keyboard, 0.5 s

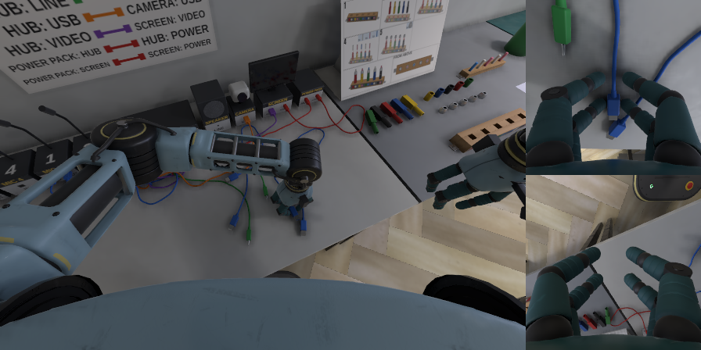R 365 379 169, 0 100 0, -100 0 0, 27, tips 18 -22 131, 19 22 131, -19 21 131, -19 -21 131. L 77 555 222, 0 100 0, 92 0 40, 18, tips 19 17 131, 19 -17 131, -19 -17 131, -19 17 131. Base. Head 0 60. Camera 570, 0 87 50, 100 0 0

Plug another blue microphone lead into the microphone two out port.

R> x1 L> x18 thumb 0 -8 0 index 0 7 0 middle 0 1 0 ring 0 0 -1
